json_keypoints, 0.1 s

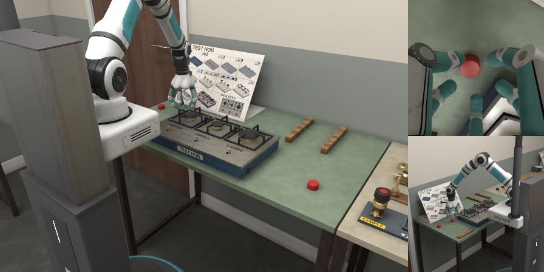R 586 195 57, 0 -1 -100, -50 -86 0, 54, tips 0 -35 146, 33 -11 146, 21 28 147, -20 28 146, -33 -11 146. Base. Camera -418 -760 632, 68 57 -47, 63 -77 -3
{"arm": {"points": [586.3, 196.1, 176.6, 604.9, 227.2, 56.5, 567.8, 163.7, 56.8], "thumb": [0.0, -34.9, 146.3], "index": [32.8, -10.6, 146.2], "middle": [20.5, 28.1, 146.5], "ring": [-20.1, 28.2, 146.2], "little": [-32.8, -10.7, 146.3]}, "base": [0.0, 0.0, 0.000]}

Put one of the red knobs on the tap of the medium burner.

{"arm": {"points": [586.0, 199.8, 162.5, 604.7, 231.3, 42.3, 567.2, 167.1, 42.7], "thumb": [0.0, -34.8, 146.3], "index": [33.3, -10.7, 146.3], "middle": [20.9, 28.4, 146.7], "ring": [-20.3, 28.6, 146.3], "little": [-33.3, -10.8, 146.4]}, "base": [-0.1, -0.1, 0.000]}
